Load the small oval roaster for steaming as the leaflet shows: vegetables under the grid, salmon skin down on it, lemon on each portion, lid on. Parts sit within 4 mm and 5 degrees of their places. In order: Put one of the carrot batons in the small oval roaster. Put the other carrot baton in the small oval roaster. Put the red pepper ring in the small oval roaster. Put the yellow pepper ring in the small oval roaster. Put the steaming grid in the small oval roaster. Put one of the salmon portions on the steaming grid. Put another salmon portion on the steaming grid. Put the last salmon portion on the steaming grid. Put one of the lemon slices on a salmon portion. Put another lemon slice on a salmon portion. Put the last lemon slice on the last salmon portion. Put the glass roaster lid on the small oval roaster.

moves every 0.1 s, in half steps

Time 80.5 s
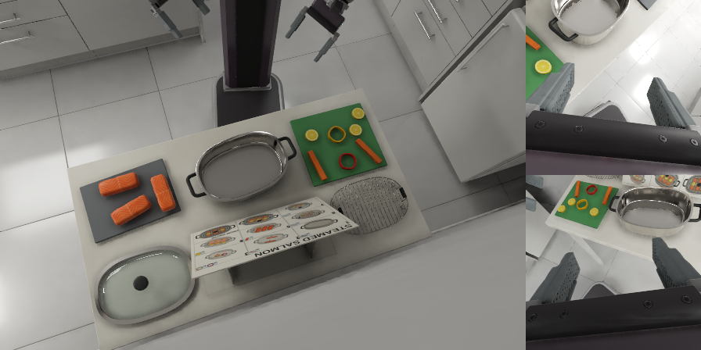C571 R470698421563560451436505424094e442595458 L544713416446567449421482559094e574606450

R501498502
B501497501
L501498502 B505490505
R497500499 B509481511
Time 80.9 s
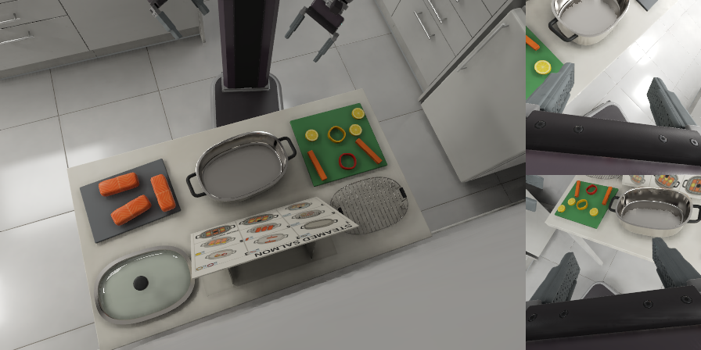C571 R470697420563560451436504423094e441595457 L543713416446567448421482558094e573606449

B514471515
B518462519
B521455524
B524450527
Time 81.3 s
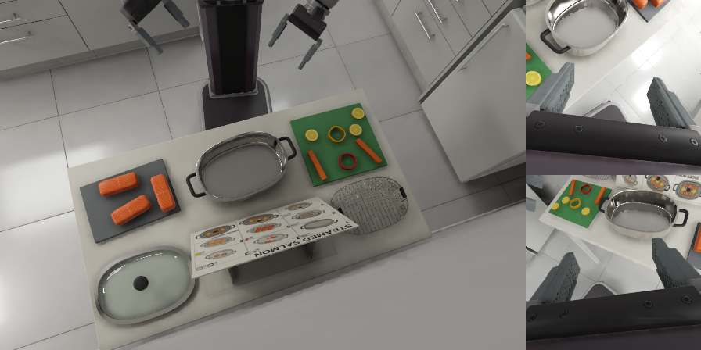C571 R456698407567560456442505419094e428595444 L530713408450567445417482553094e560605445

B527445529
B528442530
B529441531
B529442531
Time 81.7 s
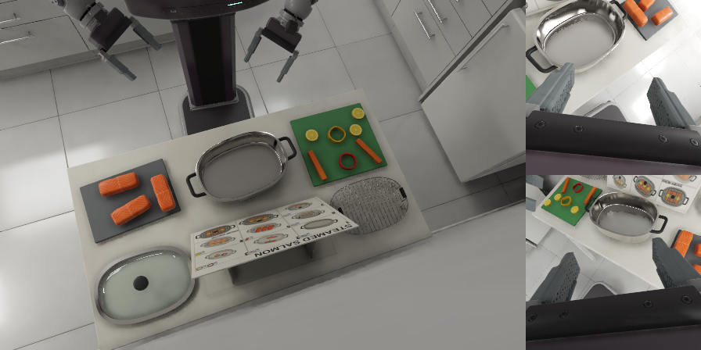C571 R441698387570560462450505414094e409595422 L514713395456567440412482545094e541605435

B527444529
B525448527
B522454524
B519461521
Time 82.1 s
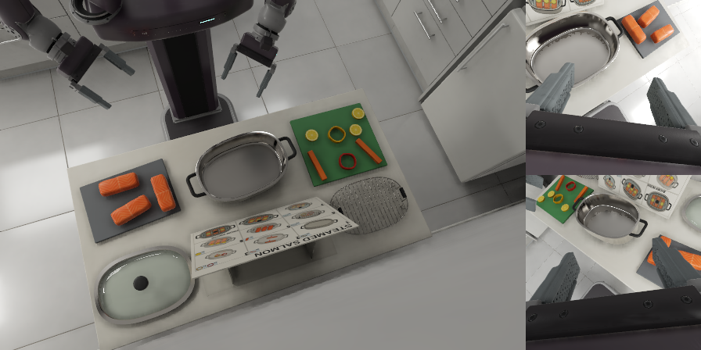C571 R428698369573560468457505410094e394595401 L501713382461567437409482538094e524605424

B515468517
B511477512
B506487507
hold
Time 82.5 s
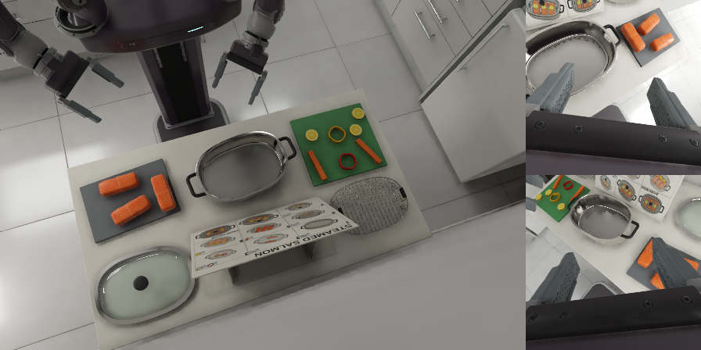C571 R424698361574560471460505409094e387595390 L496713377463567436408482535094e517606419

hold
hold
hold
hold
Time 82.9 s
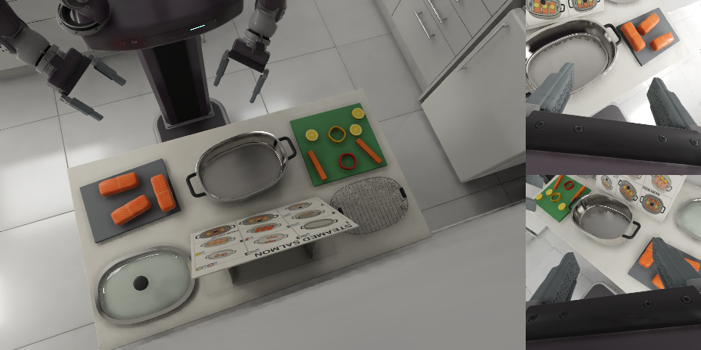C571 R425698363574560470460505409094e387595390 L497713378463567436408482535094e516605419

hold
R498506501 L499504498
R501516502e500518500 L501516502e500518500
R501530502e501532502 L502530504e499532503
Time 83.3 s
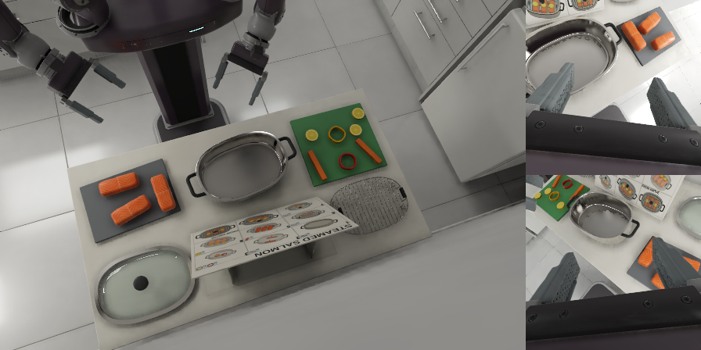C571 R424701362574560470460505409094e387597390 L497716378463567436408482535094e516607419

R502542504e499542498 L502542504e502544499
R501548502e496548493 L501548502e504550496
R500546500e498546496 L500546500e503548496
R500544500e500544500 L498544501e499546498
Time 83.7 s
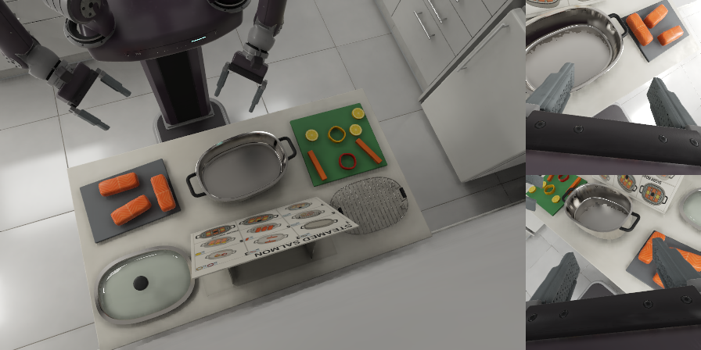C571 R424712362574560470460505409094e386607389 L497726378463567436408482535094e517618418

R500542500e500544500 L498544501e499544498
R501542502e500544500 L501544502e500544500
R501542502e500542500 L501542502e498542501
R501540502e501540502 L501538502e498540501
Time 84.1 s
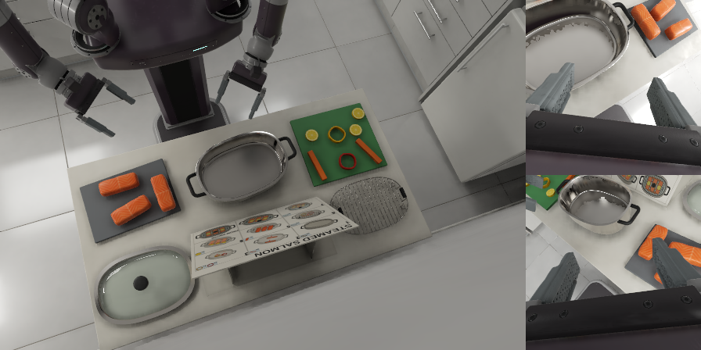C571 R425721362574560470460505409094e386617389 L497736378463567436408482535094e517628418

R499540503e501540502 L498540501e500540500
R498538501e501540502 L498540501e498540501
R500530500e506534508 L501530502e495532507
R501516502e508520512 L501516502e495518507
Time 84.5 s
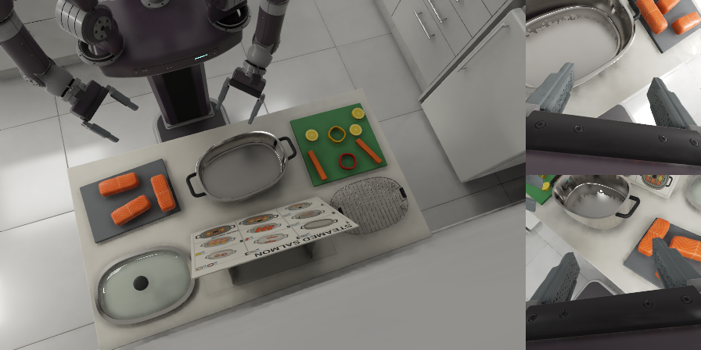C571 R424729362574560470459505409094e387626390 L497744378463567436408482535094e516636419

hold
hold
hold
hold
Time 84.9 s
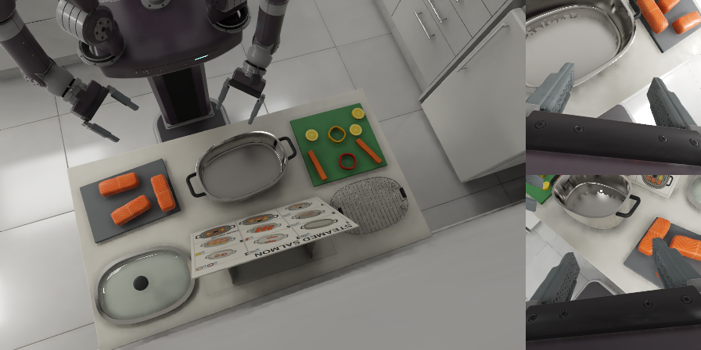C571 R424729363574560470459505409094e387626390 L497744378463567436408482535094e516637419

R500500500
L508502498502498499460
L525504492503494496460
L547508483506486495463
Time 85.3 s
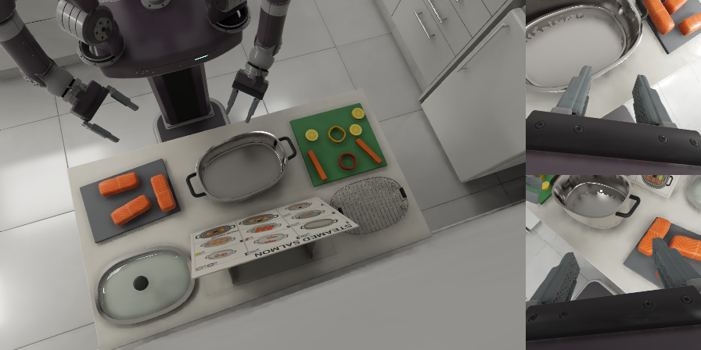C571 R424729362574560470460505409094e387627390 L501745377466569436407483531043e517637419

L574514474512478492500
L593520467515474490500
L603520464517470489500
L605520463517468489500
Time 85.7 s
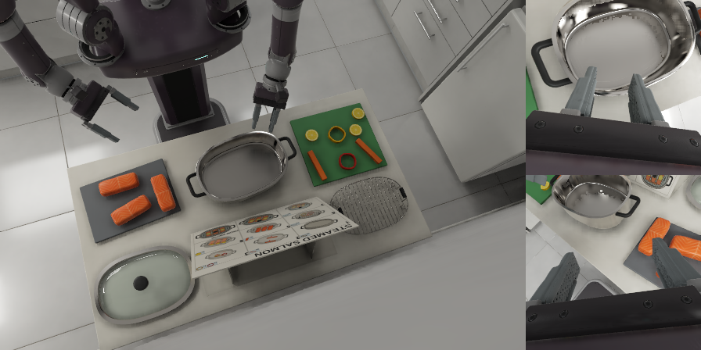C571 R424729362574560470459505409094e387627390 L521749369483577439401487510042e520637417

L604520466519468488500
L604518466520468490500
L604518466520468490500
L602524467521468492500
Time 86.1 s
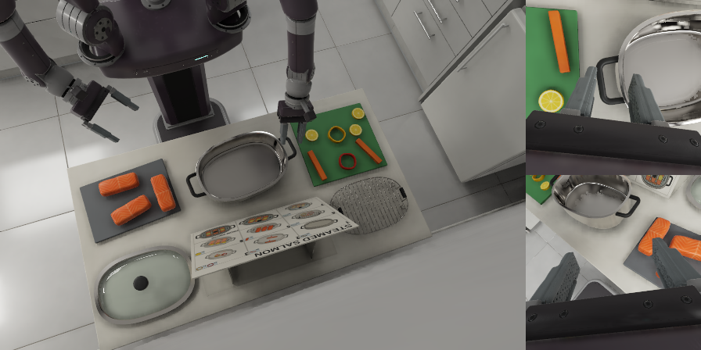C571 R424729362574560470459505409094e387627390 L544754361501586449401493485042e526640411

L598530468520468495500
L592538469518468495500
L581542475518472495500
L563538482513478495500
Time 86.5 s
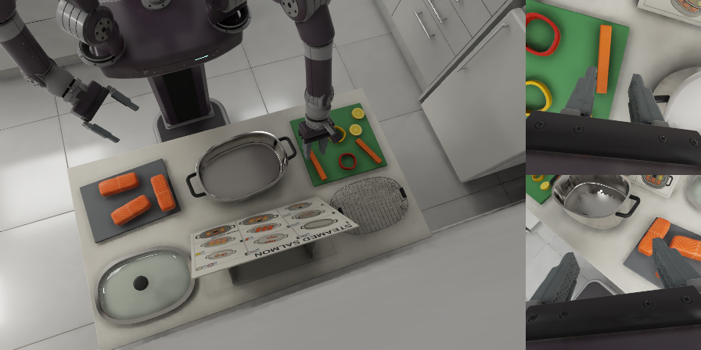C571 R425729362574560470459505409094e387627390 L562763354512592463407498463042e534647400

L541526488509484496500
L523514493505490497500
L510504497
L504498498
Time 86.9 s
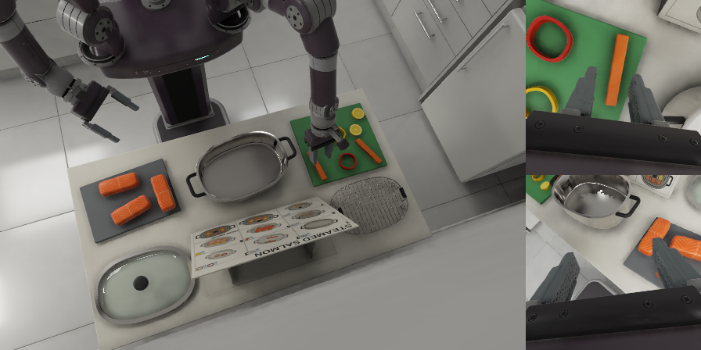C571 R425729362574560470459505409094e387627390 L566767353515593467409500458042e538651396

hold
hold
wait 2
L499496503
L499494503
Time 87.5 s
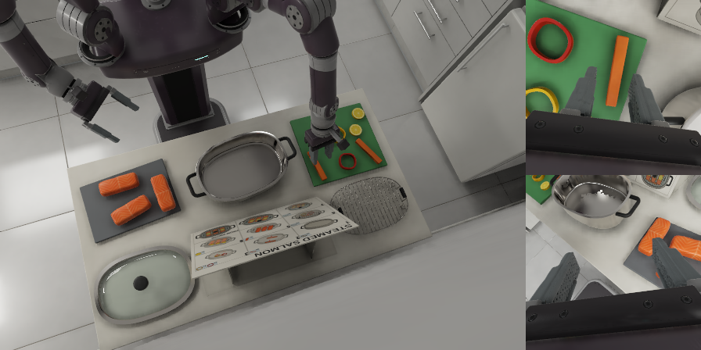C571 R425729362574560470460505409094e387627390 L567766353515593467409500458042e538651396

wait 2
L498500501
hold
L497510495
L495522487
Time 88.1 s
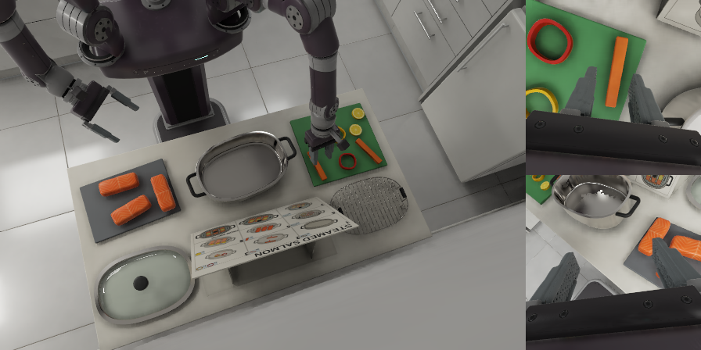C571 R425729362574560470460505409094e387627390 L567766352515593467409500458042e538652396

L495534487
L496544493
L499534498
L499522503
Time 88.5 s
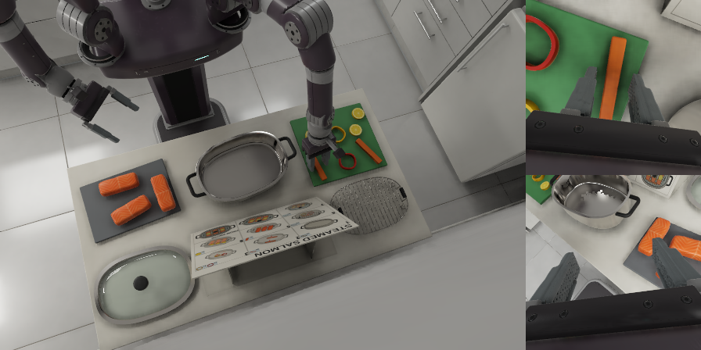C571 R425729362574560470460505409094e387627390 L566776350515593467409500458042e538660393

L499510503
L500502500
L500500500
hold
hold
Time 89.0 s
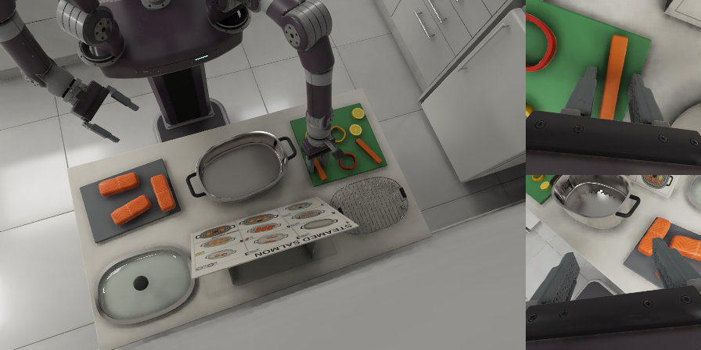C571 R425729362574560470460505409094e387627390 L566778350515593467409500458042e538662393

L499498503500500500472
hold
hold
hold
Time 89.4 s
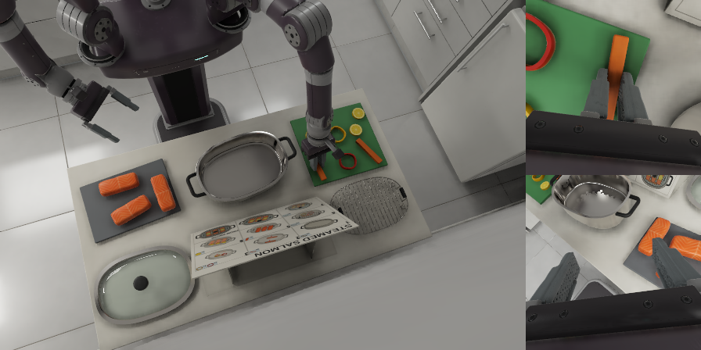C571 R425729362574560470460505409094e387627390 L566778350515593467409500458017e538662393

hold
hold
L500482500
L500462500500502500500
L496448500500514500500
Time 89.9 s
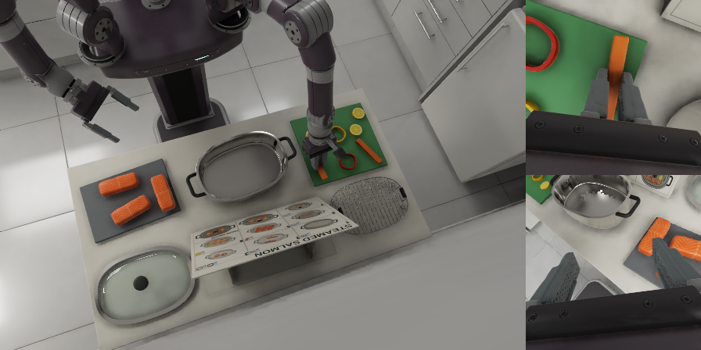C571 R425729362574560470460505409094e387627390 L566773350515593467409500458017e538658393

L491444500500526500500
L483446502500532500500
L473452505500534500500
L463460507501536502500
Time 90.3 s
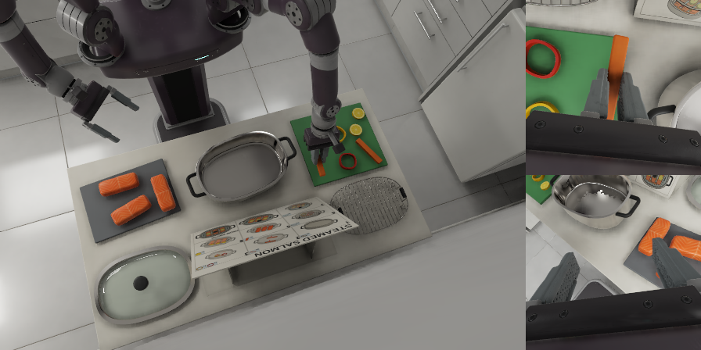C571 R425729362574560470460505409094e387627390 L563762350508593464402501480017e536648397

L454468507499536503500
L448476508499536503500
L444482508501538502500
L444486508500536500500
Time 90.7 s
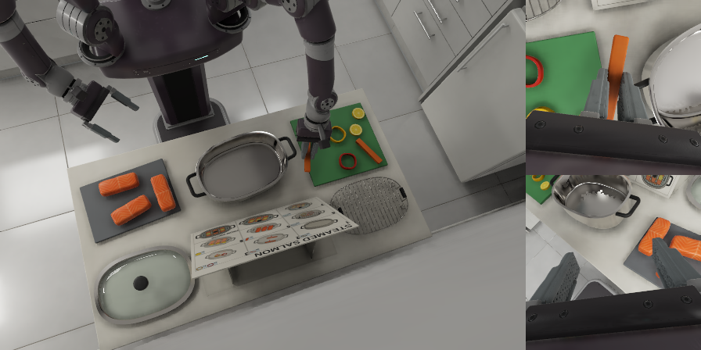C571 R425729362574560470460505409094e387627390 L552756351497593464400500508017e533642399

L444490508500536500500
L442494509501536502500
L442498509501536502500
L444500508499536503500
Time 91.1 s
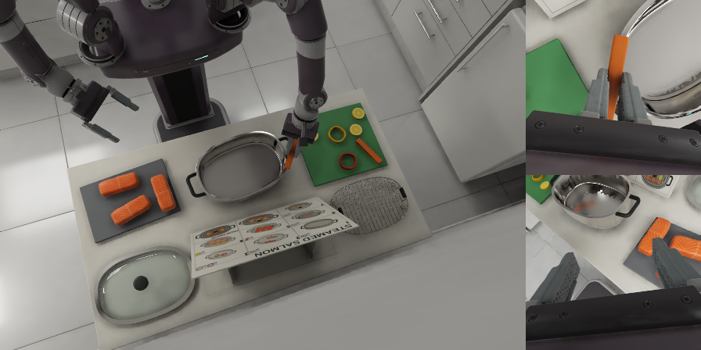C571 R425729362574560470460505409094e387627390 L540755353488593466406501534017e529640398

L443502511499536503500
L443500511500536500500
L445498510500536500500
L445500510501536502500
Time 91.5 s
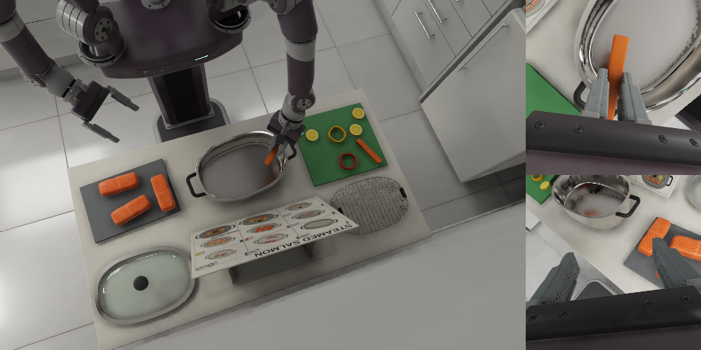C571 R425729362574560470460505409094e387627390 L527755355479593471419501559017e524639397

L445502510499534503500
L445502510499536503500
L446500509500536500500
L445500510500536500500
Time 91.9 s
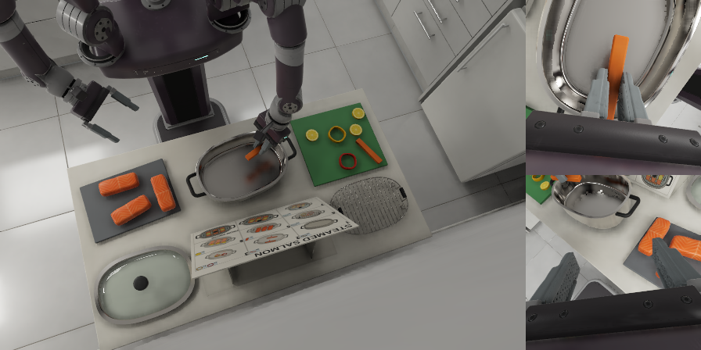C571 R425729362574560470459505409094e387627390 L515756356472593478439500579017e520639394

L447500511501534502500
L456500511501526502500
L468500507498520501500
L482498505
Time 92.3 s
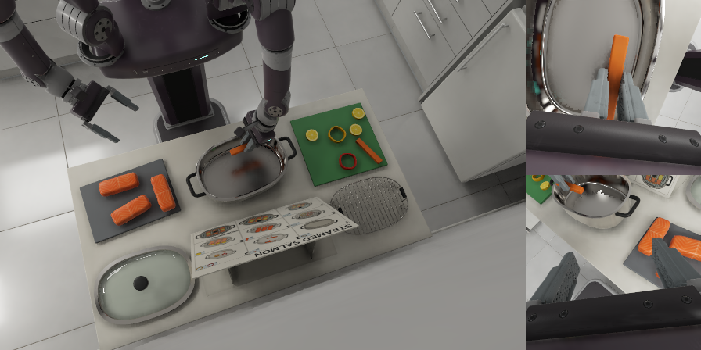C571 R424729362574560470460505409094e387627390 L505757358468593484457500590017e515639392

hold
L499498503501500502500
L501500502
hold
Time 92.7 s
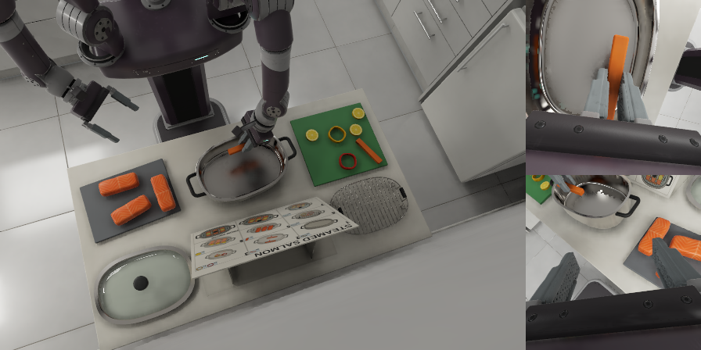C571 R424729362574560470460505409094e387627390 L504757358467593485458500591017e515639392

hold
hold
L500498504
hold
hold
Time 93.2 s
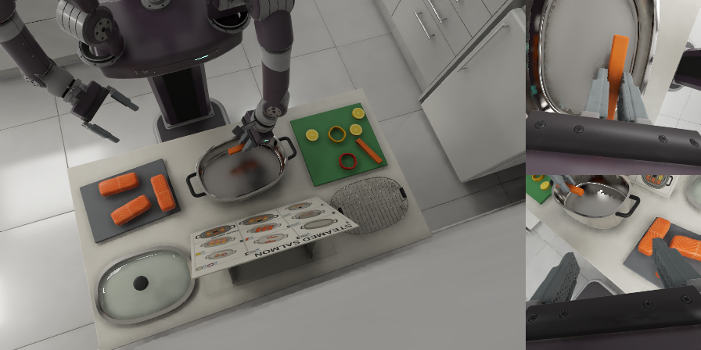C571 R424729362574560470460505409094e387627390 L504757358467593485458500591017e515639392

hold
L489504501
L479514502
L471532501
L469550500499498498500
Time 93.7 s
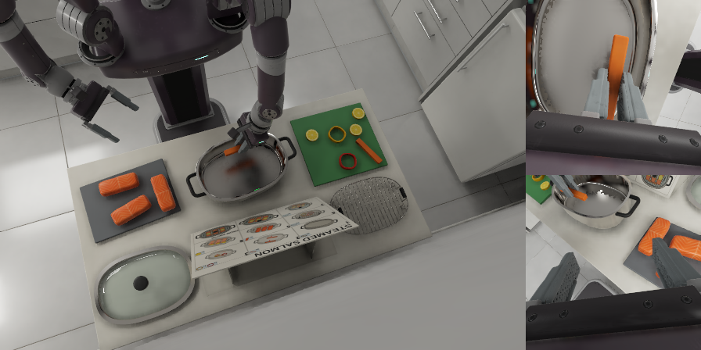C571 R424729362574560470459505409094e387627390 L500761358467593485458499591017e513642389

L478558500
L487558502
L495550503
L499538503
